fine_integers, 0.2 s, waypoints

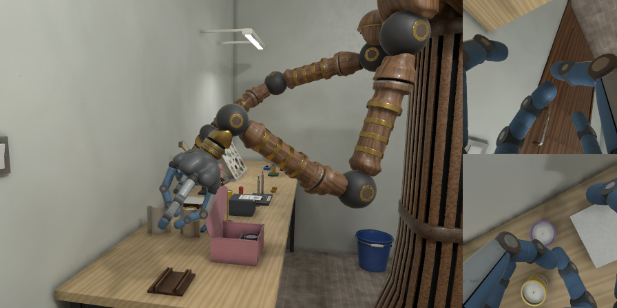R 919 -175 142, 55 -9 -83, -81 -31 -50, 0, tips 0 17 152, 85 0 179, 0 34 179, -65 0 179. L 662 558 239, 51 28 -82, -81 -17 -56, 0, tips 0 33 179, 65 0 179, 0 13 156, -85 0 179. Base. Camera 321 1361 514, 22 -97 -14, -97 -22 0
91920,-17499,14185,-22273,16588,-7525,0,0,1654,15205,8460,10,17879,5,3443,17922,-6528,43,17938,66163,55802,23876,-20312,15590,-3275,0,0,3253,17857,6491,44,17898,6,1321,15632,-8453,-11,17885,0,0,0

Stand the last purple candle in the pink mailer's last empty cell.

91906,-17499,14199,-22271,16588,-7525,0,0,1772,15137,8437,10,17855,5,3710,17873,-6853,43,17888,66145,55801,23885,-20312,15593,-3268,52,0,3260,17857,6499,43,17891,6,1274,15669,-8414,-11,17896,5,0,-2
